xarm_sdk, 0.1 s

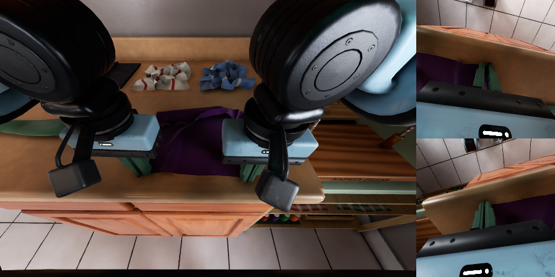R 360 -75 913, 0 0 -100, 2 100 0, 2. L 373 132 913, 1 0 -100, 4 100 0, 7. Base. Head 0 49. Camera 235 0 1159, 66 0 -75, 0 -100 0
right.set_servo_cartesian([360.1, -75.4, 913.1, 179.8, 0.0, 178.8])
right.set_gripper_position(14)
left.set_servo_cartesian([372.7, 131.6, 913.2, 179.9, 0.4, 177.6])
left.set_gripper_position(55)
base.move(0.0, 0.0, 0.0)
head.move(0.0, 48.6)

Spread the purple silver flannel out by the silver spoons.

right.set_servo_cartesian([361.2, -74.8, 912.6, 179.8, -0.2, 178.8])
right.set_gripper_position(28)
left.set_servo_cartesian([373.3, 130.9, 912.2, 179.9, 0.3, 177.5])
left.set_gripper_position(48)
base.move(0.0, 0.1, 0.0)
head.move(0.2, 48.6)
